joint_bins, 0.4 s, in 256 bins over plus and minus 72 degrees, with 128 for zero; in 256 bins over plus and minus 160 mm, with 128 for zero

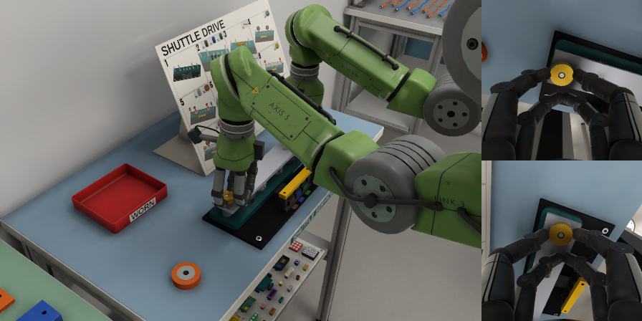R joints -4 -16 53 74 58 -145 -138, 464 -169 952, 0 0 -100, -94 -35 0, 26, tips 19 -21 146, 18 20 146, -18 7 147, -18 -5 147. L joints -16 -28 83 45 44 -125 165, 454 89 952, 0 0 -100, 26 -97 0, 24, tips 18 20 146, 18 -20 146, -18 -4 146, -18 7 146. Torso joints 813. Base. Camera 75 637 1530, 45 -67 -59, -82 -57 2

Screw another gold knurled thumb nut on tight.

128 127 133 121 125 132 155 20 128 132 126 128 123 126 128 124 125 128 133 125 130 128 125 132 130 125 98 18 128 128 128 128 128 128 128 128 128 128 128 128 128 128 128 128
